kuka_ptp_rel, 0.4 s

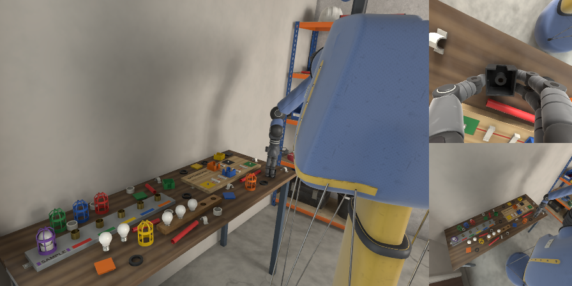R joints 75 104 -125 118 -43 -18 11, 242 -686 37, 0 -1 -100, 11 99 -1, 51, tips 0 -37 176, 15 37 178, -15 37 178. Torso joints 912. Base. Camera 239 964 744, 21 -92 -32, -97 -23 5

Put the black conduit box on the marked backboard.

PTP_REL {A1 3.28, A2 0.45, A3 6.11, A4 -0.28, A5 -9.26, A6 2.86, A7 19.92}
GRIP(36.9)
